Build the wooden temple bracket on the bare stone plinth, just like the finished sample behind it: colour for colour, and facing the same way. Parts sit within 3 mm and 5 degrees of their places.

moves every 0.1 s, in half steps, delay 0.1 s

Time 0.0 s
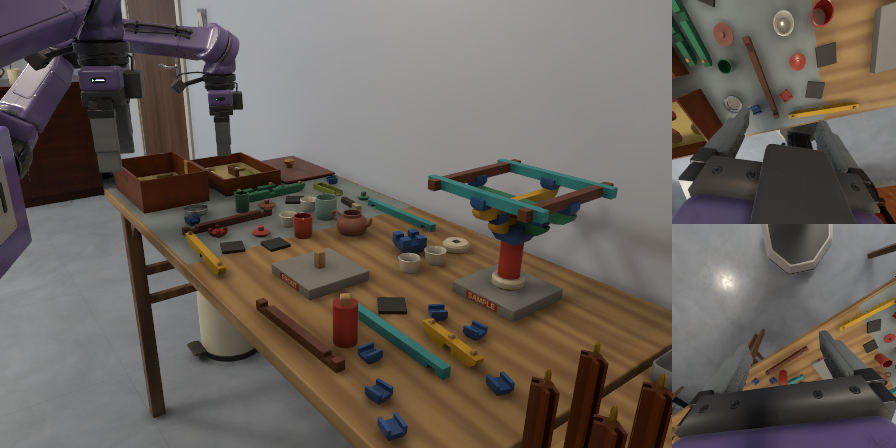C521 R422554447500600500483500599094e384525377 L438577559500600500516500401094e356521576

hold
R500496500 L500496500
R500488500e500490500 L500488500e500490500
R500476500e500476500 L500476500e500476500
R500464500e500462498 L500464500e500462500
R498452500e500452500 L498452500e500452500
R498442500e498446502 L498442500e500446498
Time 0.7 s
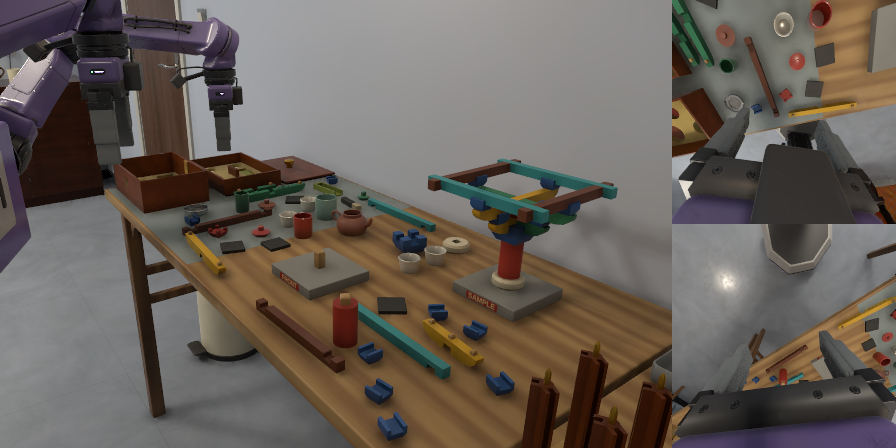C521 R422550447500600500483500599094e383522377 L438574559500600500516500401094e356517576

R500438500e497442504 L500436500e498444498
R500438500e497442504 L500438500e501444496
R500444500e498446502 L500444500e500446498
R500446500e500448500 L500446500e500448500
R500450500e500450498 L500450500e500450502
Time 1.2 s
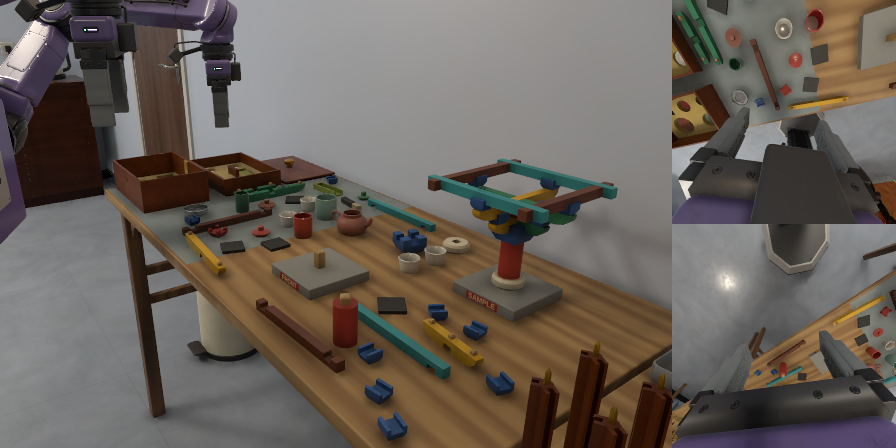C521 R422537447500600500483500599094e383509378 L438561559500600500516500401094e356505576

R500450500e500448500 L500450500e500450500
R500452500e500450498 L500452500e500450500
R500450500e500450500 L500450500e500448500
R500448500e500448500 L500448500e500448500
R500446500e500448500 L500446500e500448500
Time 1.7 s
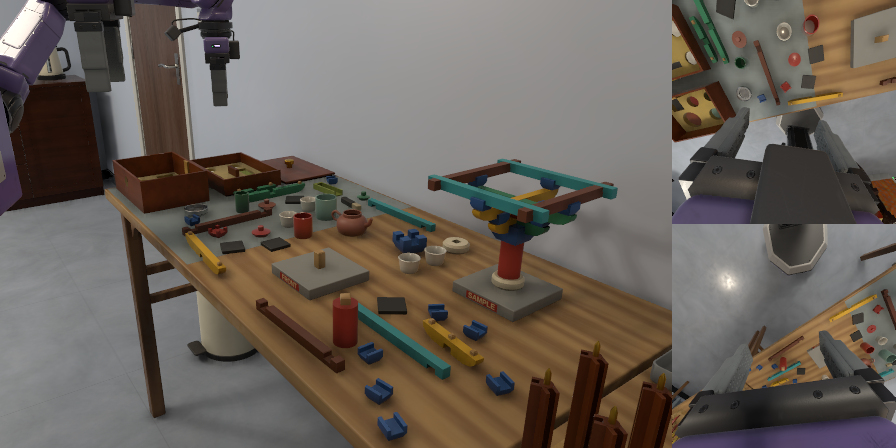C521 R422526447500600500484500599094e383498378 L438550559500600500516500401094e356494576

R500446500e500448500 L500446500e500448500
R500448500e500448500 L500448500e500448500
R500452500e500450498 L500452500e500448500
R500450500e500448500 L500450500e500448500
R500450500e500450498 L500450500e500448502
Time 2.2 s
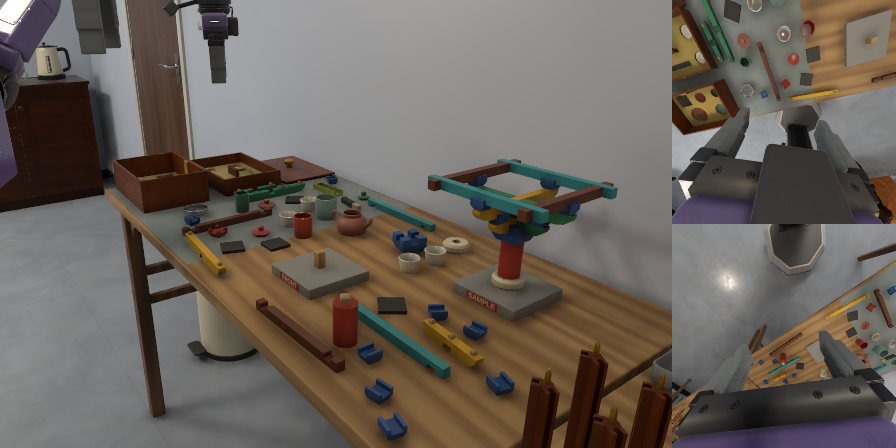C521 R422515447500600500484500599094e383487378 L438538559500600500516500401094e356483576

R498446500e500448500 L500446500e500448500
R498450500e500450498 L498450500e500450502
R498456500e503454496 L498456500e500450502
R500468500e503462494 L500468500e499458504
L500482500
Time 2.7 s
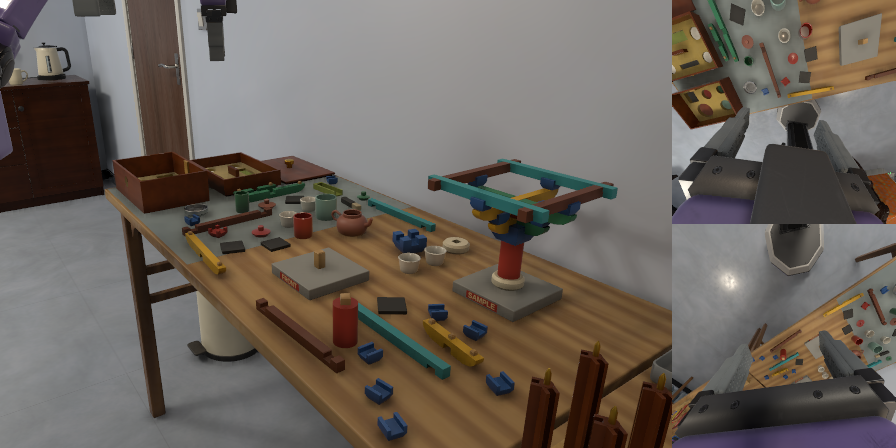C521 R422504447500600500483500599094e383476378 L438527559500600500516500401094e356472576

hold
hold
R500498500
L500498500
hold
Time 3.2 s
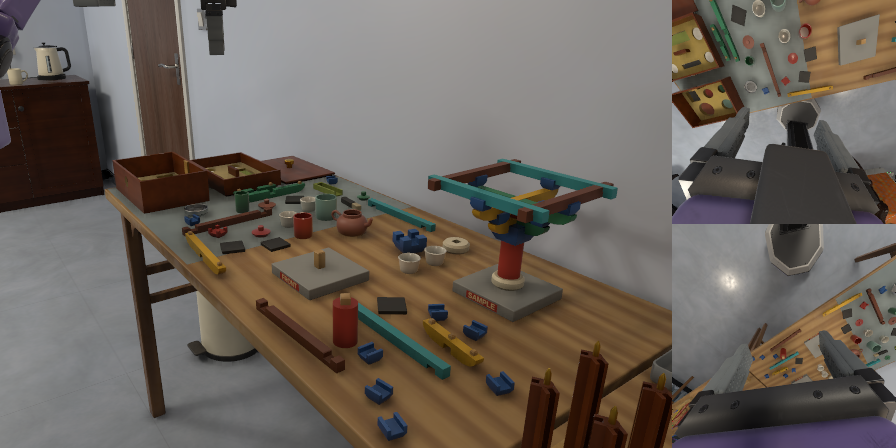C521 R422502447500600500483500599094e384473377 L438525559500600500516500401094e356469576

R500498500500500500497
R498518500500496500500 L506518497
R496548501500488500494 L515542492500500500496
R492584501500480500500 L526576487
R492610501500474500496e531556468 L537598483500502500497
R490624501500470500500e535566466 L541612479
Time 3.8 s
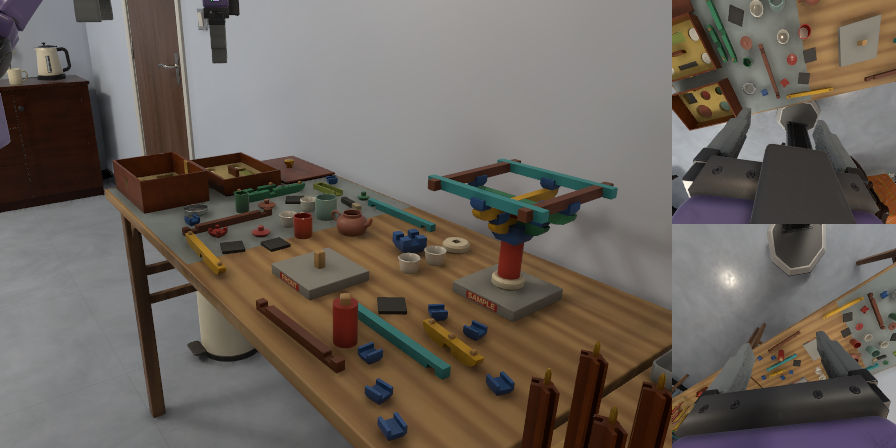C521 R421509448500600500478500598087e385476375 L440531558500600500516500401090e358470576

R490630503500468500495e534568470 L543616477
R487630504500468500500e529566476 L543618479
R485630504500468500496e527564479 L543618479500502498495
R485630504500470500500e524562483 L543618479
R488630502500470500495e524562487 L543618479500502498497
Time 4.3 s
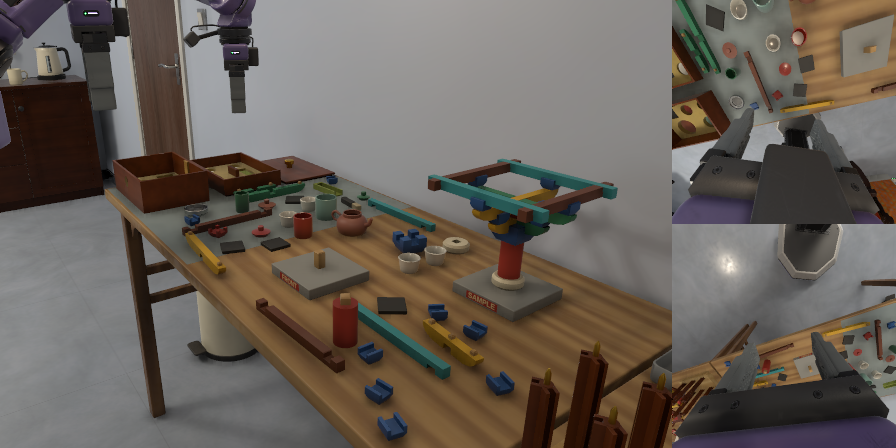C521 R418540448500600500454500589074e393493368 L450559553499600500515500401082e374481573

R488630502502470500500e523564491 L543620479
R488630502502468500495 L543620479
R488630502502468500500 L543618477500502498500e558576473
R488630502500468500496 L541616477500502498496
R488628502500468500500 L537604481
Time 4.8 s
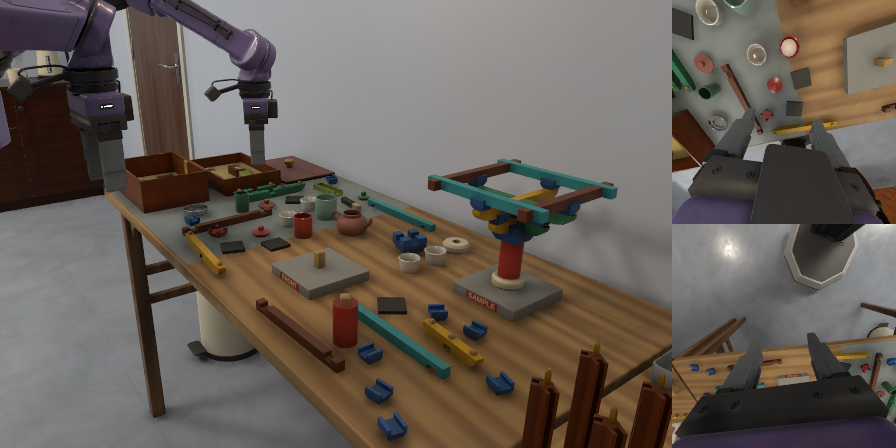C521 R416568449500600500434500575060e398507367 L459585549499600500514500401075e387496567

R487628504500470500497e523562511 L532586486
R488614502500472500500e519558509 L521556491
R488594502500478498500e515552510
R494560501500484498500
R496530499
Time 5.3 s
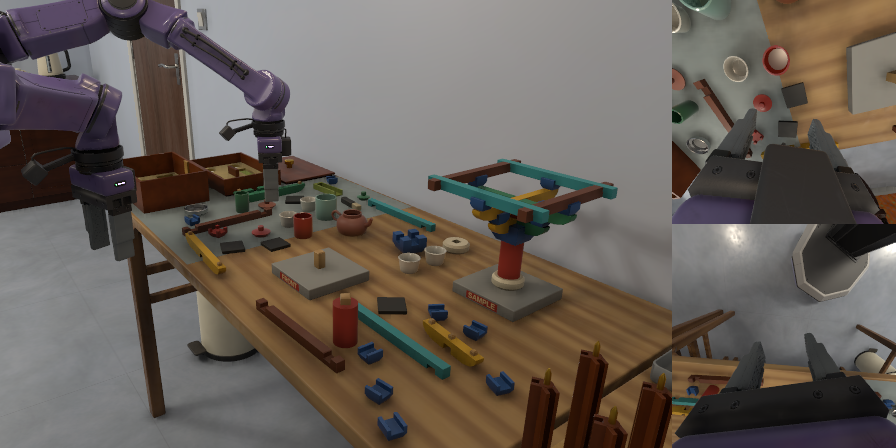C521 R414592449499600500421500561057e402516369 L465600546500600500514500401075e392505563

hold
R500500500
hold
hold
L500500500 B500500493
B500500479
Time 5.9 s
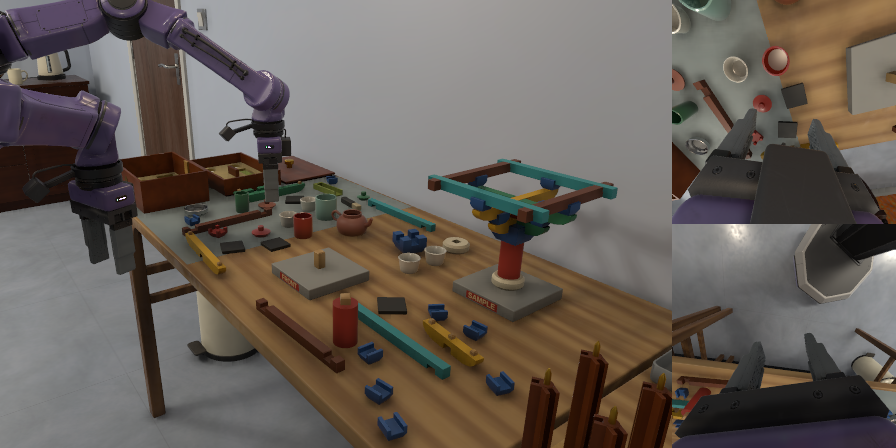C521 R413596449500600500419500558057e402518369 L464599546500600500514500401075e392505563

L500500498500502500500 B500500465
R501500496 B500500461
L501498494 B500500472
B502500489
L499500506 B509500500
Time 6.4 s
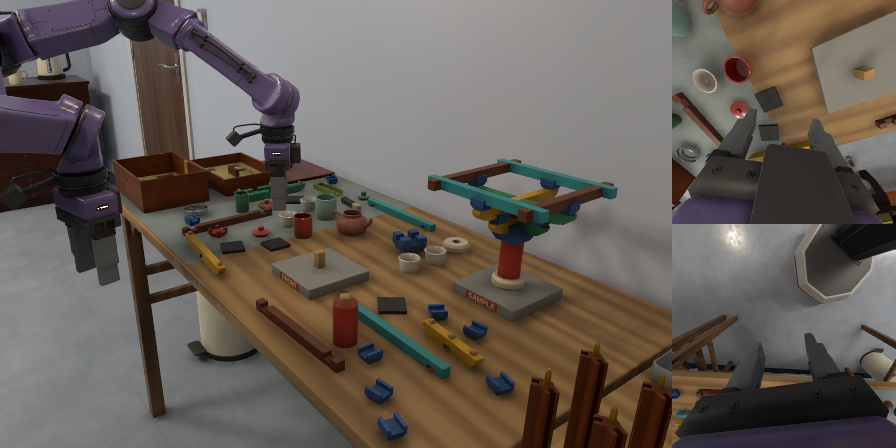C521 R410596440500600500425500566057e392518362 L471599531500600500503500400075e400505555

B520500503
B532500502
B542500501
B551500501
B559500501
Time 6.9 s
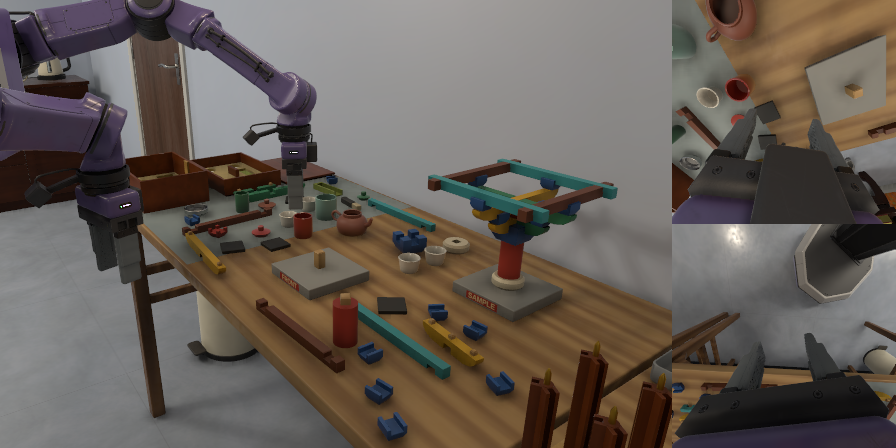C521 R421596441500600500425501566057e403518363 L482599533501600500503500400075e412505556

B565500501
B570500501
B573500501
B574500501
B573500501
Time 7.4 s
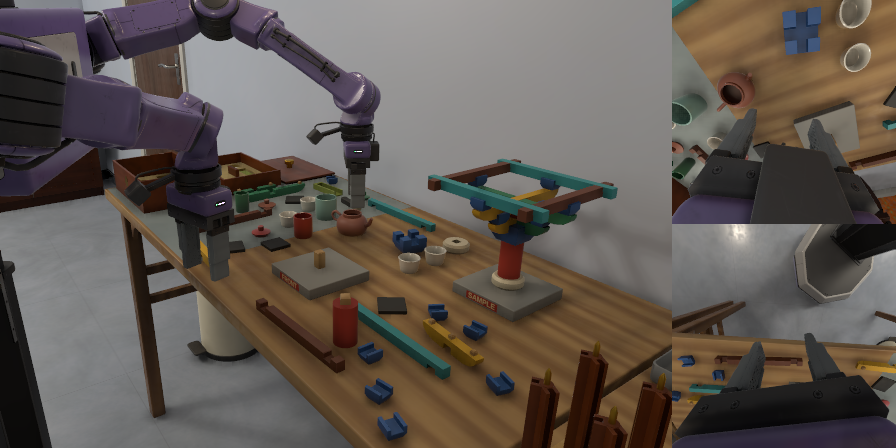C521 R458596444500600500424500566057e444518366 L518599536500600500504500400075e451505560

B570500501
R498498502 B566500501
B560500501
B552500501
B543500501
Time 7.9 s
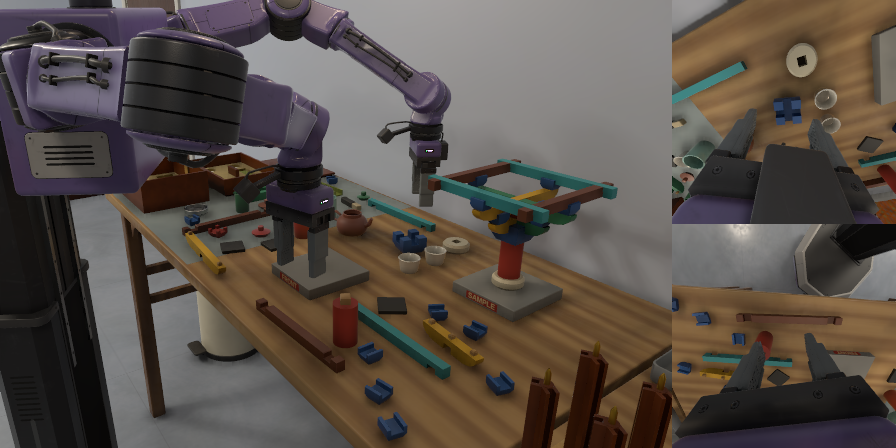C521 R489596447500600500424500565057e471518368 L549600539500600500504500400075e478505562

B533500501
B523500501
B512500500
hold
hold
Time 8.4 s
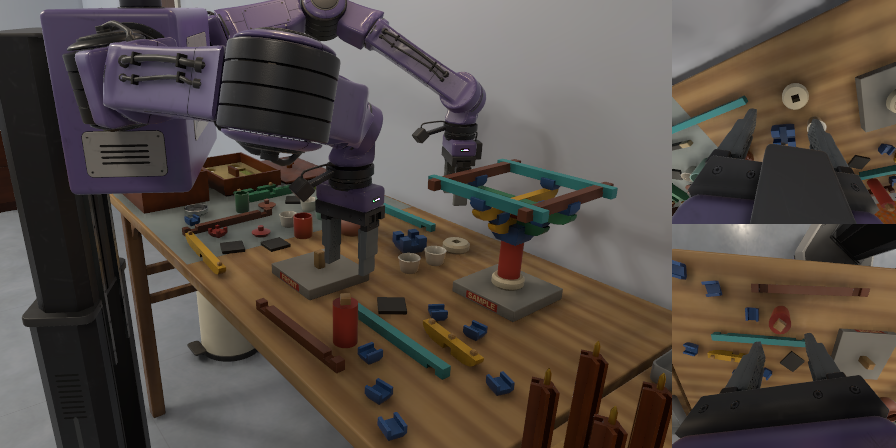C521 R505596448500600500424500565057e487518369 L564600540500600500504500400075e493505563

hold
hold
hold
hold
hold
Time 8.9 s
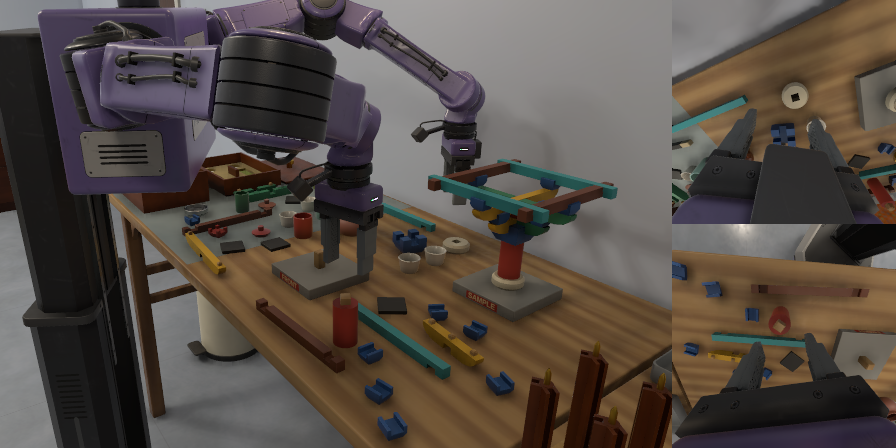C521 R504596448500600500424500565057e487518369 L564599540500600500504500400075e493505563

hold
R494508487500504500500 L502518486500502500500
R491520477500508500500 L508540473500506500500
R491532477 L508568467
R494536485 L508580471500504500500
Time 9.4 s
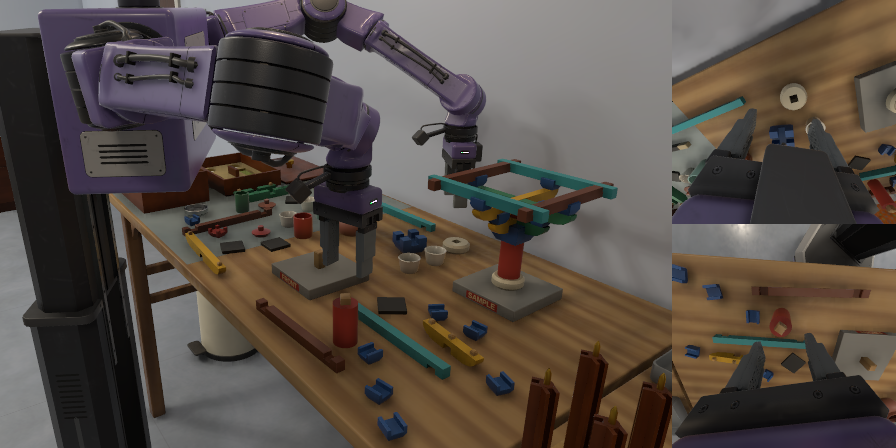C521 R504597447500600500425500567057e485519368 L564602539500600500503500400075e494507561

R497528494 L504580482
L503568492
L502542500
hold
R498500500
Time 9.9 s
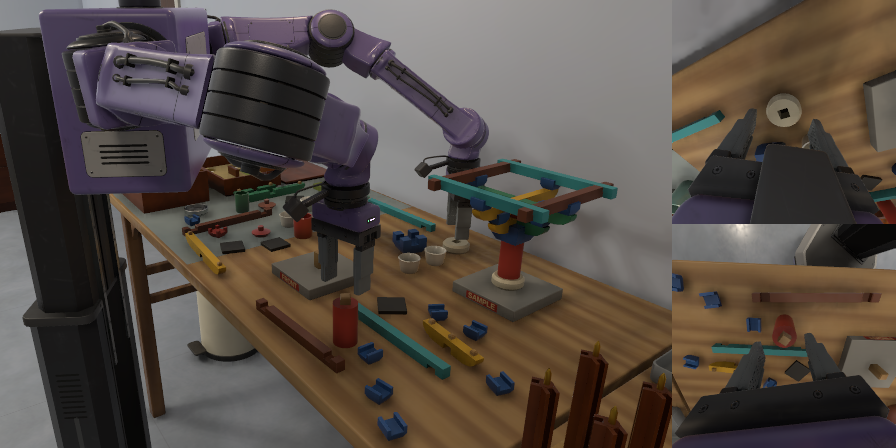C521 R503602445500600500427500568057e484521367 L566618535500600500501500400075e497519556

hold
hold
R500520502 L500518500
R500538502 L498534500
R500554500e507530509 L498548500
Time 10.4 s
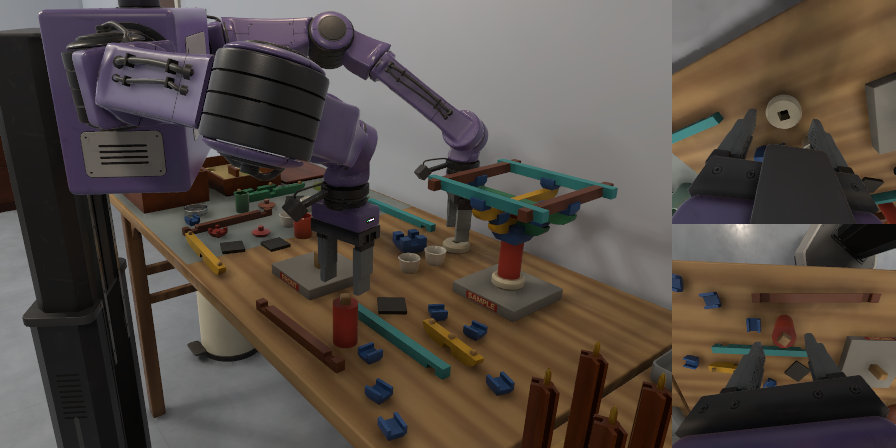C521 R503603445500600500426500568057e485521367 L566618535500600500501500400075e497519556

R502556500 L500544500
R500556500 L500530500
R500550500
R498534500
hold
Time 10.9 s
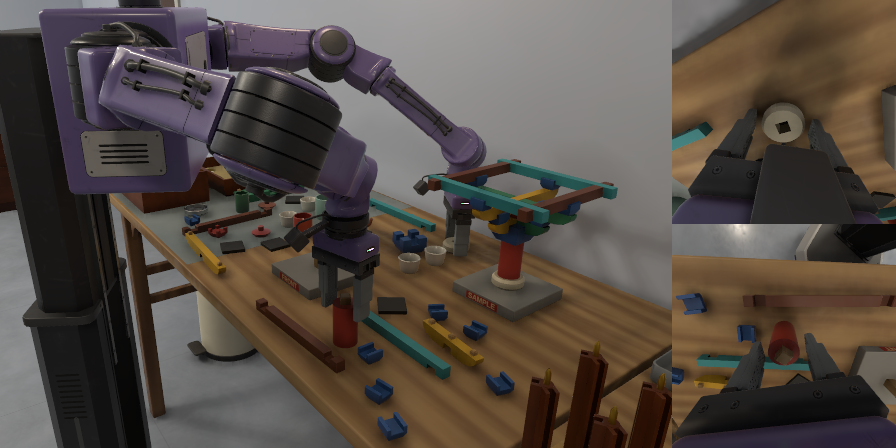C521 R503615445500600500426500568057e487527369 L565626534500600500501500400075e497526554

L500500500
L500500500500500500473
hold
hold
hold
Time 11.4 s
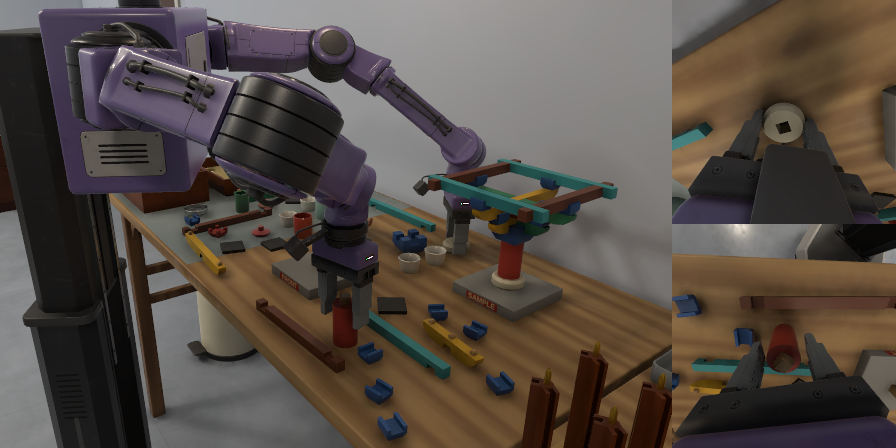C521 R503617445500600500426500568057e487528370 L565626535500600500501500400056e497526553

R500498500500500500473
hold
hold
hold
hold
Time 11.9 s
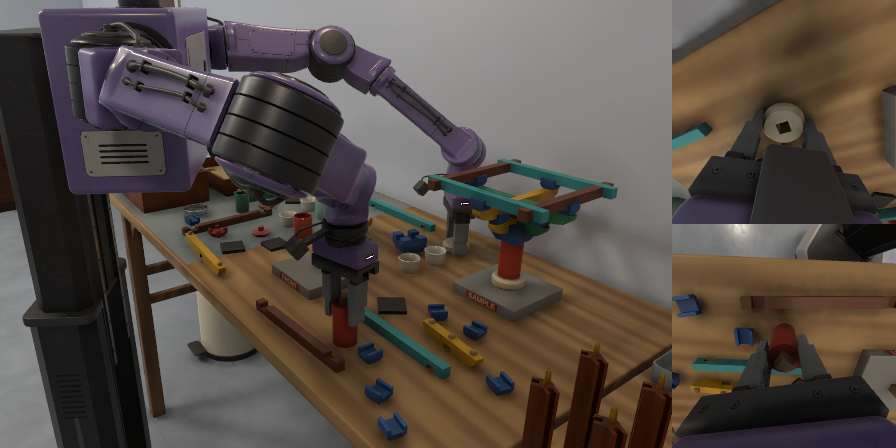C521 R503617445500600500427500568039e487528370 L565626534500600500501500400056e497526553

R500500500
L500496500
L500472500
R500496500 L500442500e497456520
R500472500 L498412500
R500442500e490476487 L488398496
R497412504e486466482 L464404485
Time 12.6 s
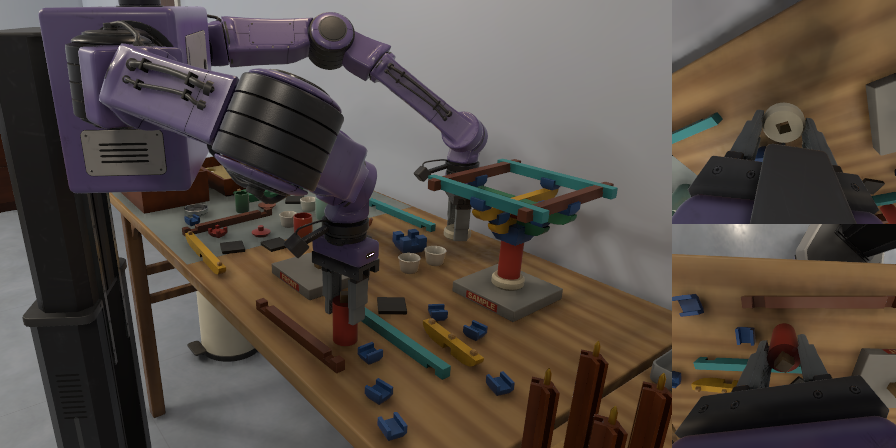C521 R503613445500600500426500568039e486526369 L565614534500600500501500400056e496516557

R495400505500498500500 L433422471500498500500
R490406513500492500500 L403450457
R485424520500482500500 L386476451500496502500
R483448524500470500500 L376494447500496502500
R482466526500460502500 L372502447500494502500e474432486
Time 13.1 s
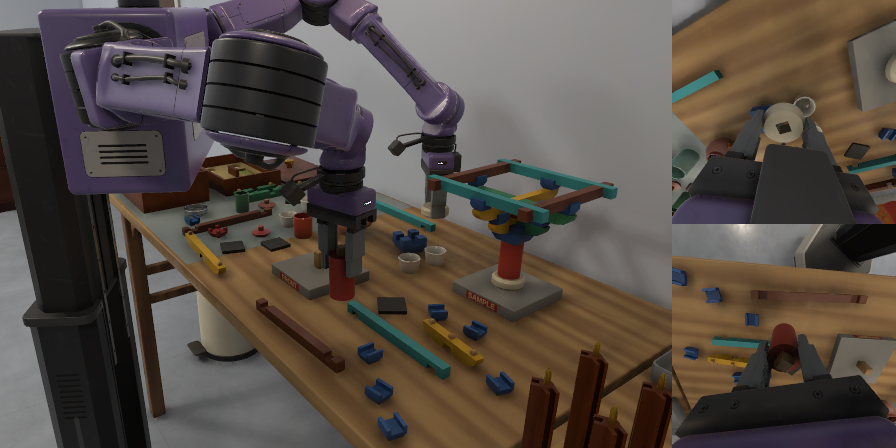C521 R501595447501600500422500563039e485519367 L549603527501600500503500400056e492498561

R482476526500454502500 L372502445e475438478
R482480528500454500500 L370502444500496502500
R480482528500454500500e518500518 L372500443500496502500
R478484529500454500500 L372502445500496502500
R480488528500460500500 L372502443500496502500
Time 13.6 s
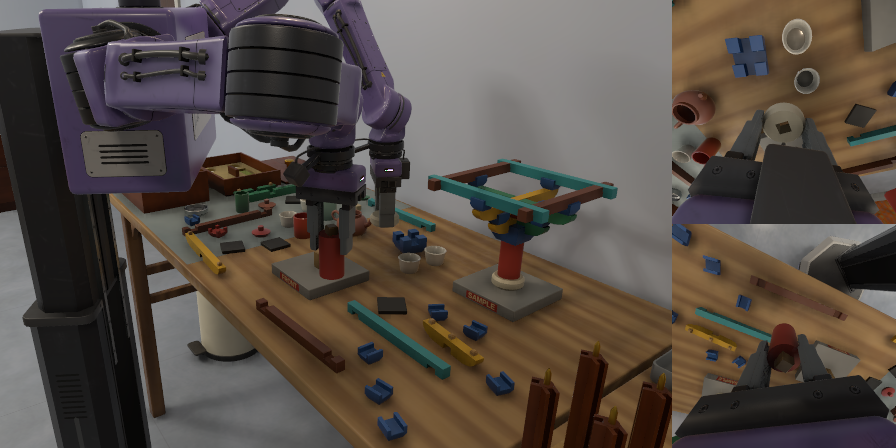C521 R497590454500600500405500530039e489516372 L519603514501600500506500400056e485481552

R485490522500468500500 L374502445500496502500
R490494513500480500500 L380508450500496502500e471462417
R495496505 L391516455500496502500e473476414
L420534465e488500420
L452546480e499516429
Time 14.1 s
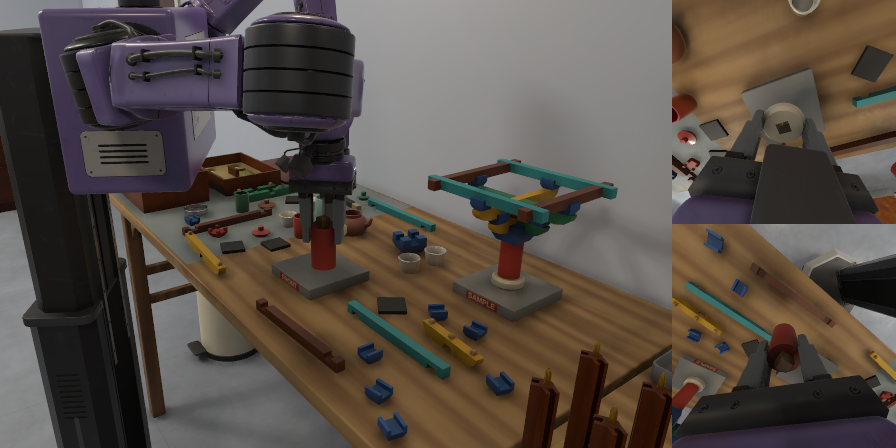C521 R494589457500600500401500515039e491516375 L495605504500600501509501400056e479474537

L481538491498500500500e506520456
L494520497
L500504500
hold
hold
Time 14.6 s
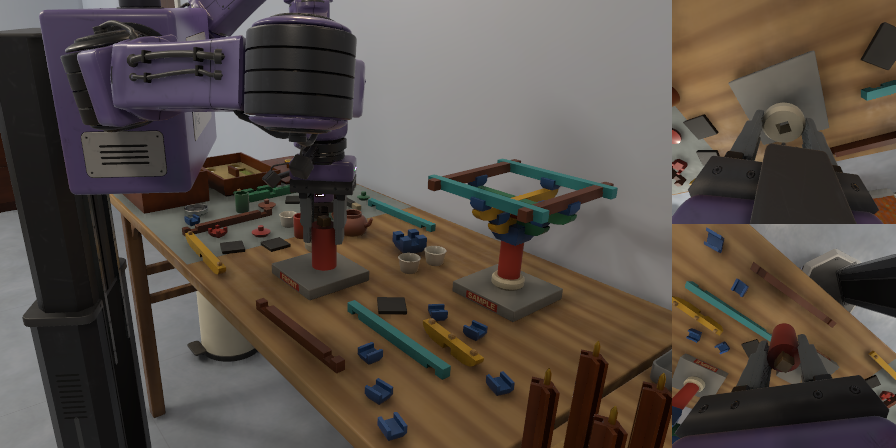C521 R495589457500600500401500516039e491516375 L491611502500600500509500400056e479476527

hold
Le510506517
Le519510537
Le527518556
Le528524564
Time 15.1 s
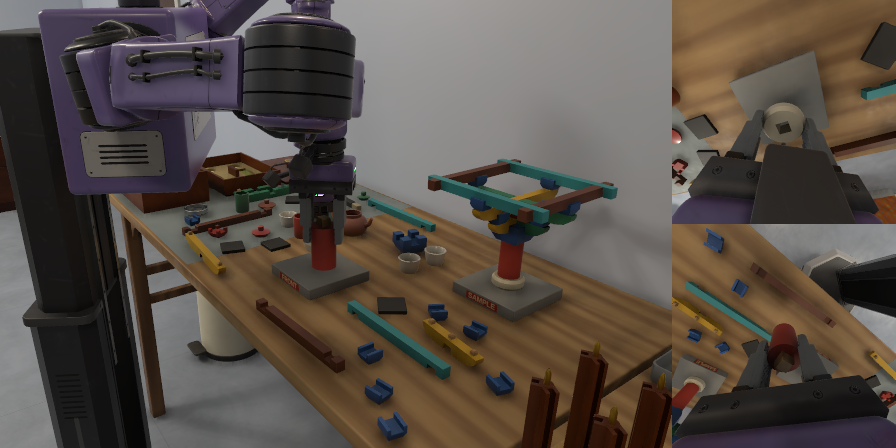C521 R495589456500600500401500516039e491516375 L491611502500600500509500400056e481477530

Le526526562
L500502502
L498504500
L498510500
L498512500
